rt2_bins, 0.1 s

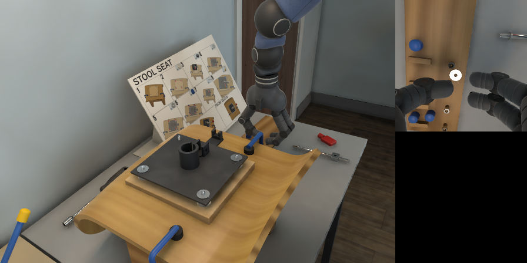R 207 -851 55, -1 1 -100, -62 78 1, 19, tips 0 -22 159, 15 20 160, -15 20 160. Base. Camera 601 -107 625, -21 -81 -54, -95 29 -7

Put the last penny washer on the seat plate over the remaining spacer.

0 129 127 128 128 128 128 223 128 128 128 128 128 128 128 128 128 128 128 128
